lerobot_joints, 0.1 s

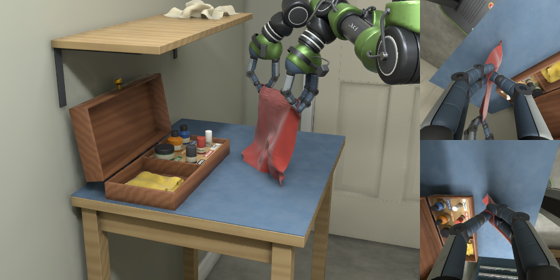R joints -21 -20 120 -19 -60 -161, 406 -148 206, 8 -9 -99, -100 -6 -7, 0, tips 0 -4 145, 12 2 146, -12 4 147. L joints -61 -18 120 -42 -101 -84, 281 10 208, 9 -11 -99, 76 65 0, 0, tips 0 3 143, 12 -1 145, -12 -4 148. Torso joints 839. Base. Camera 92 1270 559, 30 -90 -33, -95 -31 0
{"right_j1.pos": -20.7, "right_j2.pos": -19.5, "right_j3.pos": 120.5, "right_j4.pos": -18.8, "right_j5.pos": -60.4, "right_j6.pos": -161.2, "right_grip.pos": 0, "right_thumb_x.pos": 0.0, "right_thumb_y.pos": -4.4, "right_thumb_z.pos": 145.5, "right_index_x.pos": 11.5, "right_index_y.pos": 2.3, "right_index_z.pos": 146.2, "right_middle_x.pos": -11.5, "right_middle_y.pos": 3.6, "right_middle_z.pos": 147.2, "left_j1.pos": -61.5, "left_j2.pos": -17.6, "left_j3.pos": 120.1, "left_j4.pos": -41.6, "left_j5.pos": -101.3, "left_j6.pos": -83.6, "left_grip.pos": 0, "left_thumb_x.pos": 0.0, "left_thumb_y.pos": 2.5, "left_thumb_z.pos": 143.3, "left_index_x.pos": 11.5, "left_index_y.pos": -0.6, "left_index_z.pos": 145.5, "left_middle_x.pos": -11.5, "left_middle_y.pos": -3.8, "left_middle_z.pos": 147.5, "t1.pos": 839.2, "forward.pos": 0.0, "left.pos": 0.0, "turn_left.pos": 0.0}

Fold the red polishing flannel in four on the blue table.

{"right_j1.pos": -20.0, "right_j2.pos": -22.6, "right_j3.pos": 119.8, "right_j4.pos": -20.2, "right_j5.pos": -56.4, "right_j6.pos": -159.7, "right_grip.pos": 0, "right_thumb_x.pos": 0.0, "right_thumb_y.pos": 24.3, "right_thumb_z.pos": 126.7, "right_index_x.pos": 11.5, "right_index_y.pos": -19.3, "right_index_z.pos": 134.0, "right_middle_x.pos": -11.5, "right_middle_y.pos": -19.8, "right_middle_z.pos": 133.9, "left_j1.pos": -65.2, "left_j2.pos": -17.9, "left_j3.pos": 117.7, "left_j4.pos": -41.0, "left_j5.pos": -100.9, "left_j6.pos": -78.4, "left_grip.pos": 0, "left_thumb_x.pos": 0.0, "left_thumb_y.pos": -21.4, "left_thumb_z.pos": 128.0, "left_index_x.pos": 11.5, "left_index_y.pos": 18.9, "left_index_z.pos": 133.5, "left_middle_x.pos": -11.5, "left_middle_y.pos": 20.8, "left_middle_z.pos": 133.1, "t1.pos": 839.2, "forward.pos": 0.0, "left.pos": 0.0, "turn_left.pos": 0.0}
